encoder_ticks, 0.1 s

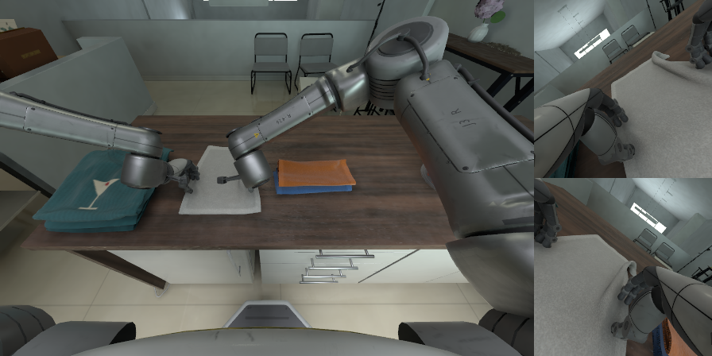R joints 103 24 -103 105 -129 67 -65, 554 63 872, 8 4 -100, 99 6 8, 42, tips 14 22 134, 25 80 135, 7 80 135, -11 80 131. L joints 99 73 -120 124 -146 45 -78, 550 276 870, 8 -4 -100, -100 2 -8, 42, tips 14 -22 134, 25 -80 136, 7 -80 135, -11 -80 131. Torso joints 684. Base. Head 0 49. Camera 133 2 1379, 66 0 -75, 0 -100 0
3218,2326,872,3244,584,2810,1311,42,14,22,134,25,80,135,7,80,135,-11,80,131,3179,2879,686,3460,392,2561,1162,42,14,-22,134,25,-80,136,7,-80,135,-11,-80,131,684,0,0,2048,2048,2602

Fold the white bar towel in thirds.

3209,2321,868,3238,575,2808,1315,42,14,22,134,25,80,135,7,80,136,-11,81,131,3164,2873,691,3455,380,2563,1170,42,13,-21,135,25,-81,135,7,-80,135,-11,-80,132,683,0,0,2048,2049,2601
